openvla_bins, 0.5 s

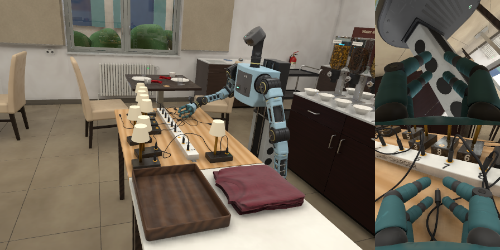R -45 -76 1930, -70 49 -52, -70 -30 65, 16, tips 18 -17 130, 19 15 129, -19 15 129, -19 -15 129. L 514 411 1808, -16 31 94, -75 -66 9, 17, tips 19 17 131, 19 -17 131, -19 -16 131, -19 17 131. Base. Camera 1465, 7 -93 -36

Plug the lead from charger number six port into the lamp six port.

124 136 127 128 127 128 52 128 124 130 128 134 131 128 134 131 128 121 131 128 128 128 128 128 128 40 128 128 128 128 128 128 128 128 128 128 128 128 128 128 128
